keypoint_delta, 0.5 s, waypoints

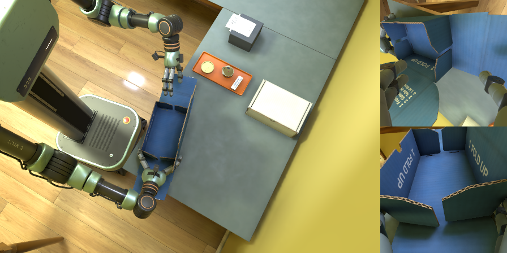R -125 1166 217, 17 47 87, 97 9 -24, 126, tips 0 -86 138, 12 79 142, -12 78 145. L -69 1081 480, 3 75 -67, 34 62 71, 105, tips 0 61 146, 12 -60 147, -12 -60 147. Base. Camera 1198, -1 96 28, 100 1 0

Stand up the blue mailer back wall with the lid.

R501501509500501500501499500t500507504i500497501m500490504 L537555585456502485480472491t500501500i500500500m500500499 B500501500
